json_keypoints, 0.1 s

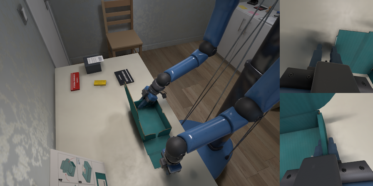R 515 -114 27, 60 2 -80, 7 -100 2, 13. L 483 278 24, 0 0 -100, 5 -100 0, 24. Base. Camera 686 506 825, -18 -66 -73, -97 25 1
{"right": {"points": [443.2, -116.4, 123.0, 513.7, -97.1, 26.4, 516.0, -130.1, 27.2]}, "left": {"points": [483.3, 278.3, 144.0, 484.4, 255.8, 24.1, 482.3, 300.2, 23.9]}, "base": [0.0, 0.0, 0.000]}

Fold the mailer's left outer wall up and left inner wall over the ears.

{"right": {"points": [441.9, -116.6, 114.6, 515.6, -107.7, 19.8, 516.7, -127.6, 20.9]}, "left": {"points": [484.9, 278.6, 142.8, 485.9, 256.1, 22.9, 483.8, 300.5, 22.7]}, "base": [-0.1, 0.0, 0.000]}
